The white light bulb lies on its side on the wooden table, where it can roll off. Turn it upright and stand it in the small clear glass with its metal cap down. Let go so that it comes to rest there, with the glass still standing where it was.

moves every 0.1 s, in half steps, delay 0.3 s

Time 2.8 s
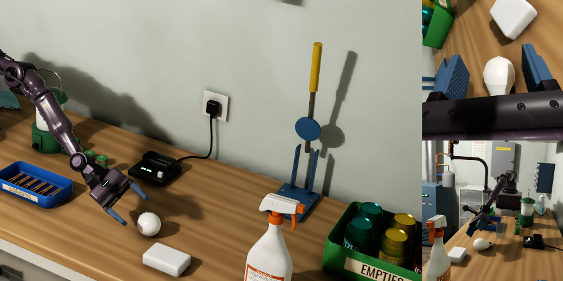C528 R479740612577535448438561451070e394685682

R505510505
R511518508
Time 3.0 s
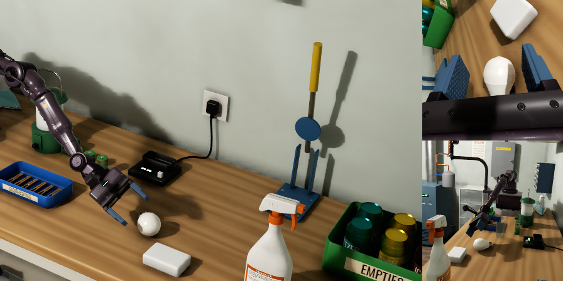C528 R479740612577535448439561451067e394685682

R514526512500500498500
R516528515
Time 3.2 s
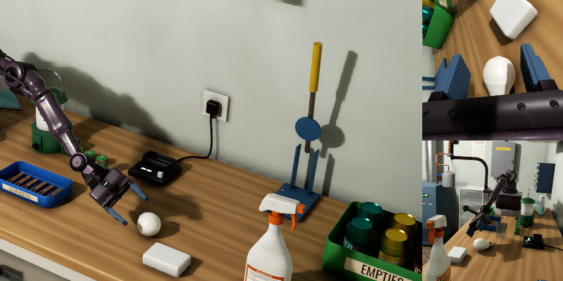C528 R480741612577535448438561451067e395686682

R516528513
R515524510
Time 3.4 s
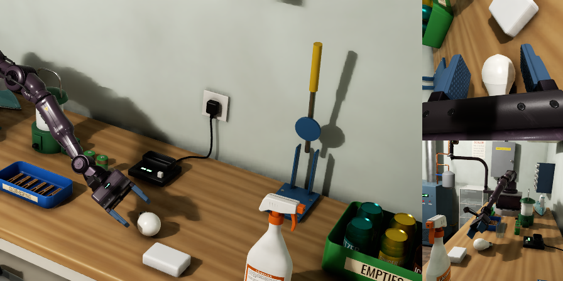C528 R481744614578535448439562451067e395690683

R511520508
R509514508
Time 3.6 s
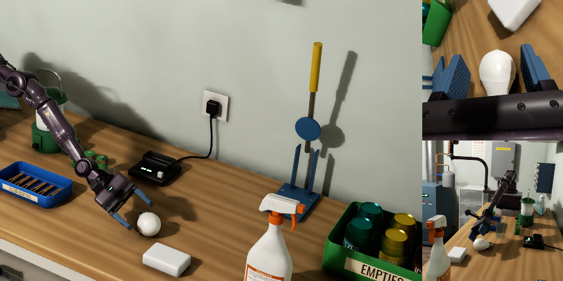C528 R483747615578535448439562451067e394695683

R505508505
R504504503
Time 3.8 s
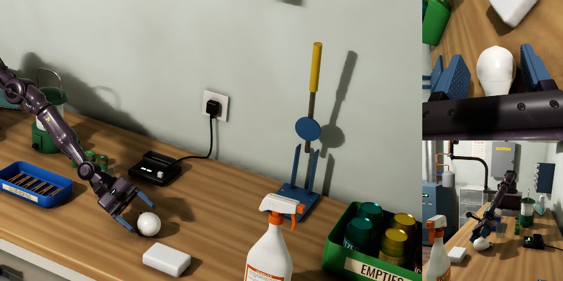C528 R484749616578535448439562451067e393700683

hold
hold
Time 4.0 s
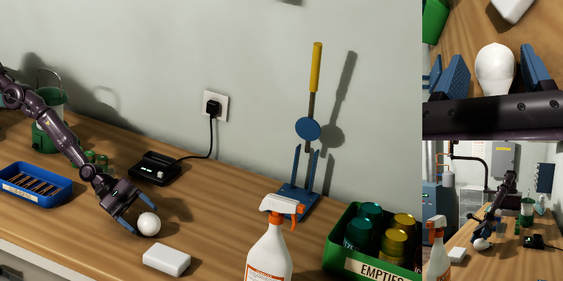C528 R485750617578535448439562451067e392703683

R500500500500500500497
hold
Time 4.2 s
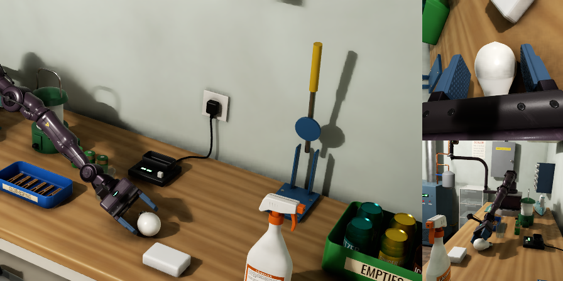C528 R485750617578535448439562451067e391704683

R500500500500500500497
hold
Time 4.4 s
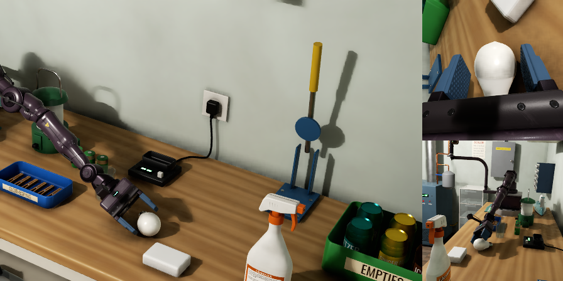C528 R485750617578535448439562451064e391704683

R500500500500500500497
hold
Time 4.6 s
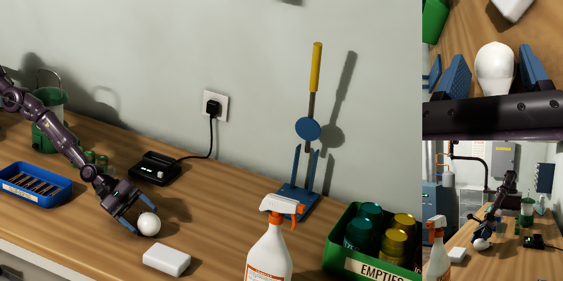C528 R485750617578535448439562451061e391704683

R500500500500500500497
hold
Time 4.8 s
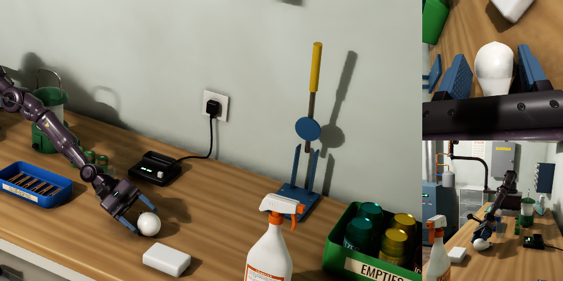C528 R485750617578535448439562451058e391704683

R500500500500500500497
hold
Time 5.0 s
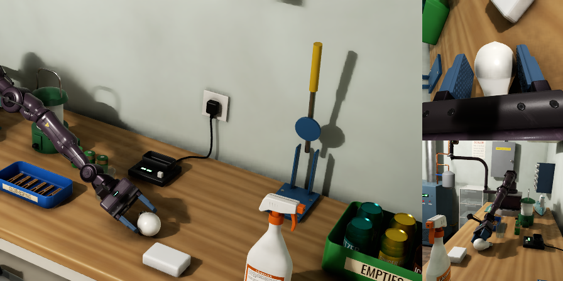C528 R485750617578535448439562451056e391704683

R500500500500500500497
hold
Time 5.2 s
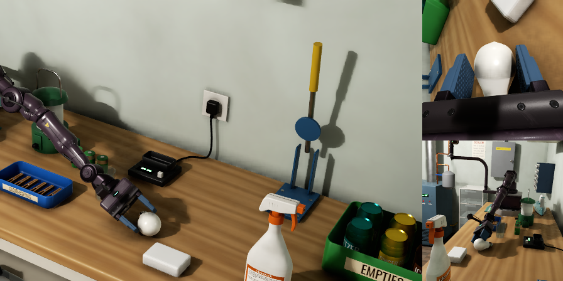C528 R485750617578535448439562451056e391704683

R500500500500500500497
hold
R500500500500500500497
hold
R496494497
R493486493498502500500
R481478491
R463478492498500502500e519414505
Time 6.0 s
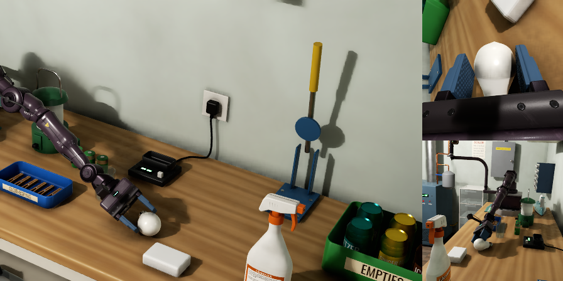C528 R485750617578535448439562451056e392703683

R448482496
R441492505
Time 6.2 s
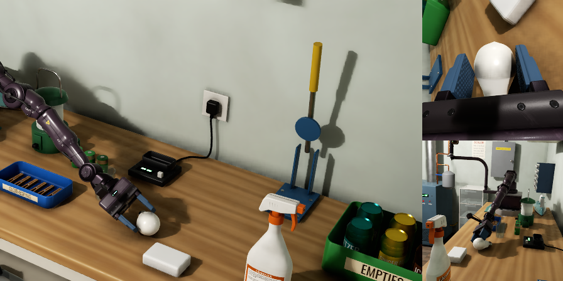C528 R484748616577534447439562451056e394697684

R435502512500498500500
R435510516500496500500
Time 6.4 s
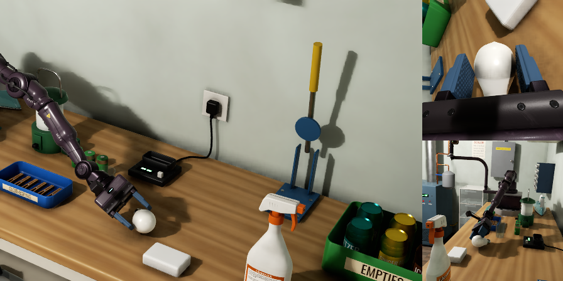C528 R479746615577534447438561450056e396687685

R439514516502496500500
R445518515502496500500
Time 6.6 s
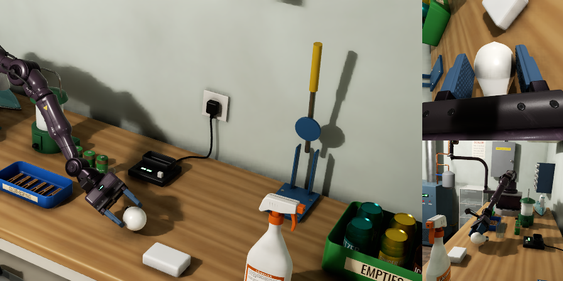C528 R472745616577534447439561450056e397680686

R457516513
R470512509
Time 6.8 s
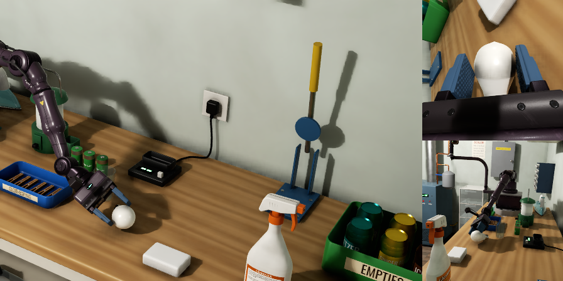C528 R465747618578534448439561449056e397676686

R483508505
R492508501500498500515
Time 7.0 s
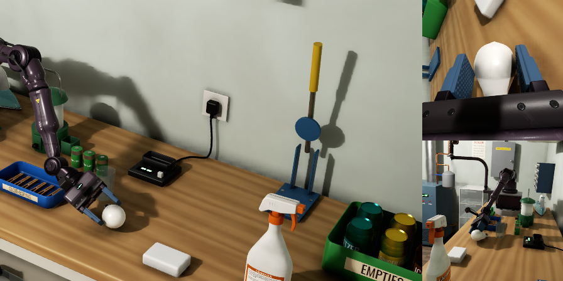C528 R460749619579535449440562449056e396674686

R496506499
hold
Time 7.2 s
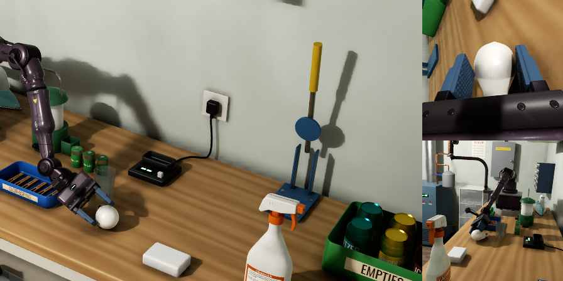C528 R457749620579535449440562449056e396674686

hold
R502500500502500500500
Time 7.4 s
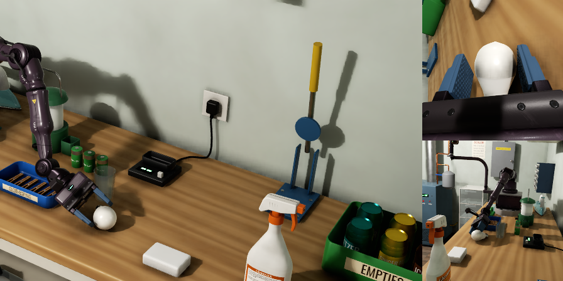C528 R456750620579535450440561448071e396674686

R502498498505502507500
R502498498505502517500
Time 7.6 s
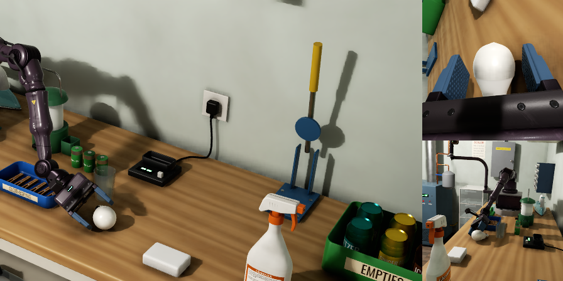C528 R456750620579535450440562448071e396674686

R504500499508500526500
R506502499513500532500
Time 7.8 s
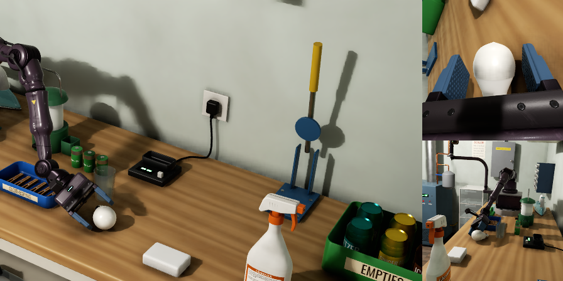C528 R456750620578537450439561450071e396674686

R506504499514502537500
R506506499512502536500
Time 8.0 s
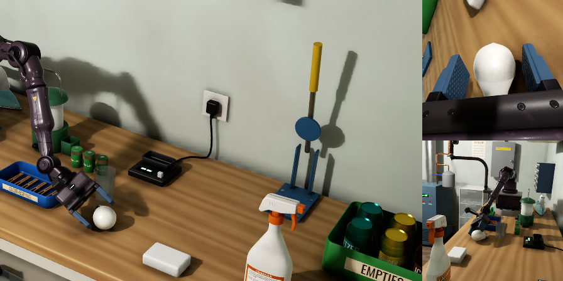C528 R457750620575545451434557451071e396671686

R506510501512502536500
R506508499512502536500
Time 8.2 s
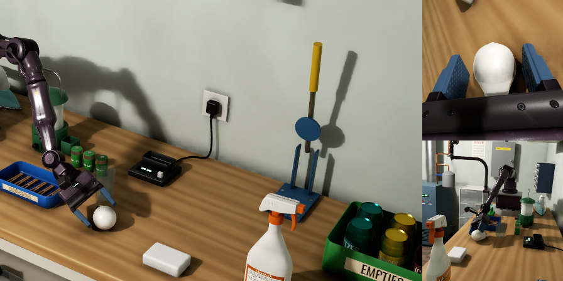C528 R458751620567558454426550455071e395669685

R506508499510502536500e454522436
R504508499510502536500e477540464
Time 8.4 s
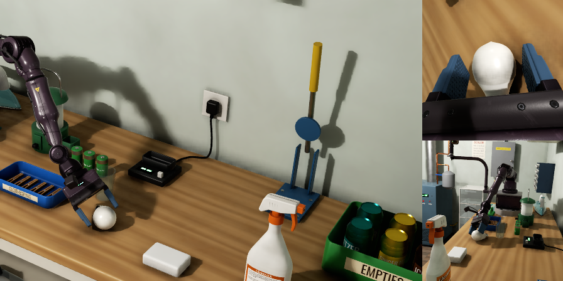C528 R459752620559568456420542457071e391667680

R505516507513500534500e498552488
R502516502513500531500
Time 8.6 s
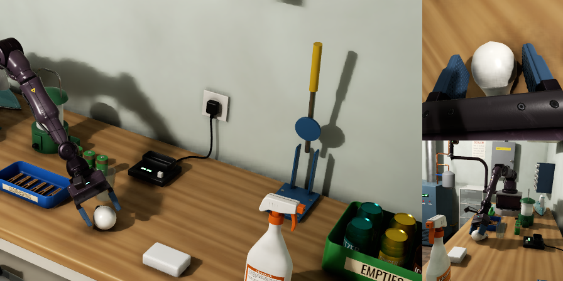C528 R459752619548577458414532460071e386669673

R499514504510500524500
R499510504507502517500
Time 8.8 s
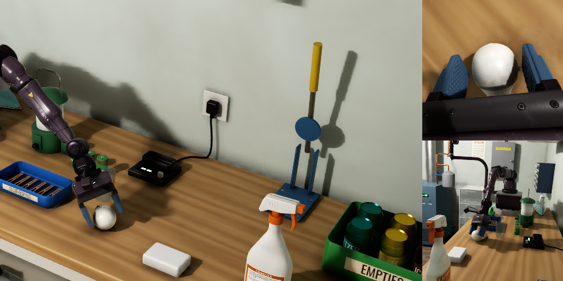C528 R460754620538584462411523461071e385675671

hold
hold
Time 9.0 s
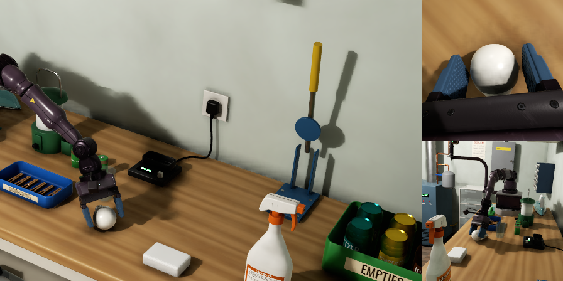C528 R460755620530589465409516462071e386681672

hold
R498500500500500500483
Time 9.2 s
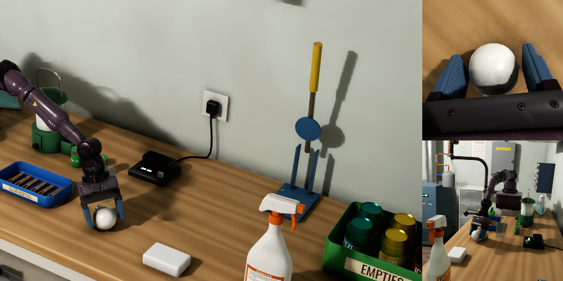C528 R460756621526591467408513463071e387684673

hold
hold
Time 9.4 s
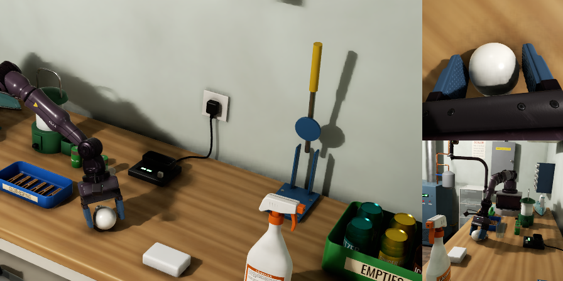C528 R460756621526591467408513463071e387684673

hold
hold
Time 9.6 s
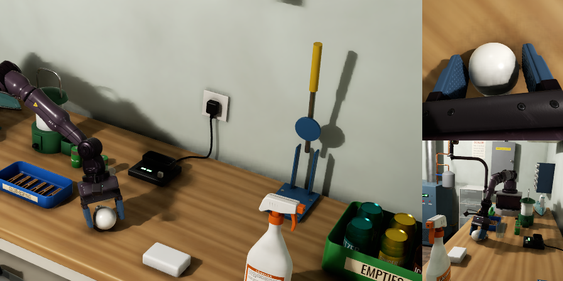C528 R460756621526591467408513463058e387683673

R500500500500500500494
hold
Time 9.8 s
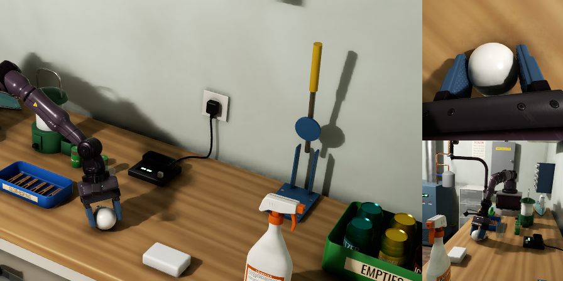C528 R460756621526591467408513463058e387683673

hold
R507482483491494494500
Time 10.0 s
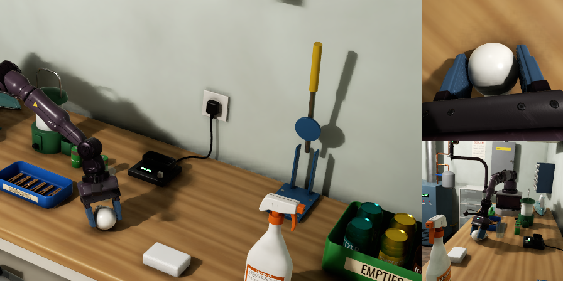C528 R460756621526591467408513463057e387683673

R516462466480490487500
R528446454469482477500
R540440454464476470500
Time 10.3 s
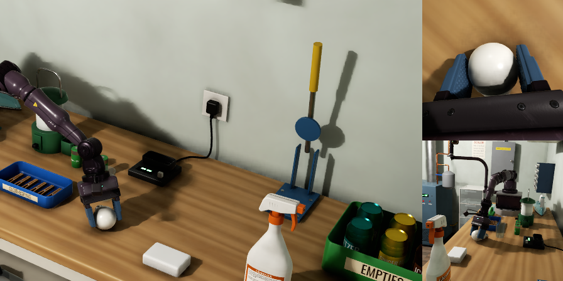C528 R460755619528589465409513461057e387683672

R547440463463472466500
R549442475465470464500
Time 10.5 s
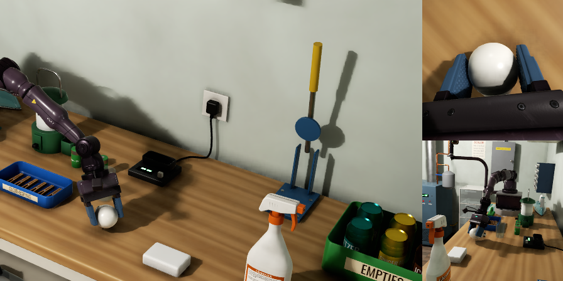C528 R463749615537583457412516454057e386679671

R546442491469466465500
R544444503471464465500
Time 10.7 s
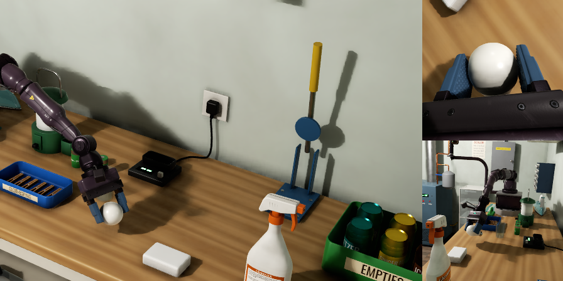C528 R468743610551571451420519443057e386677671

R538446516473460465500
R534448526475458466500
